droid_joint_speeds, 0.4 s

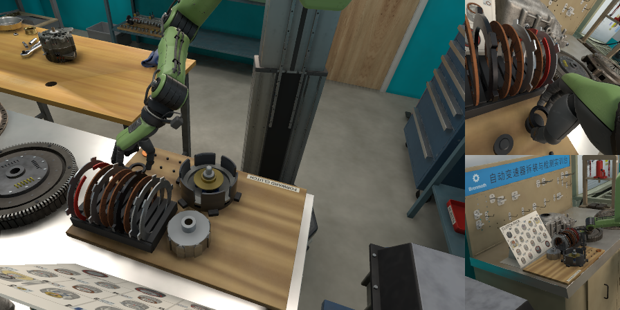R joints -15 38 100 -72 86, 374 -457 61, 8 2 -100, 35 -94 1, 38, tips 15 20 124, 24 73 125, 6 73 125, -10 42 57. Torso joints 836. Base. Camera 929 -241 617, -75 4 -66, -1 100 7

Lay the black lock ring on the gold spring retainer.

[-0.03, -0.08, 0.45, -0.22, -0.46, 0.76, 0.002, 0.015, -0.003, -0.002, -0.005, 0.000, 0.000, -0.004, -0.002, 0.000, 0.000, 0.000, 0.000, 0.000, 0.000, 0.000]
